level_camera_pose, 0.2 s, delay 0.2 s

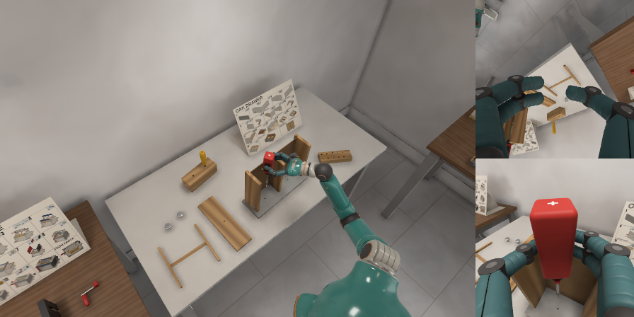R 121 1080 779, -89 25 37, 38 0 92, 35, tips 0 -26 144, 12 26 147, -12 26 146. L -188 1066 121, -8 93 35, -99 -10 4, 26, tips 0 22 130, 12 -21 130, -12 -21 131. Base. Camera 1403, -1 80 60, 100 2 0
R530770445411525537538500592035t500500500i500500500m500500500 L453767280492593535401490504026t500500500i500500500m500500500 B500500500

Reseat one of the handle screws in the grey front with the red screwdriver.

R530791445411525537538500592020t500542476i500465485m500462481 L453767280493593535401490504025
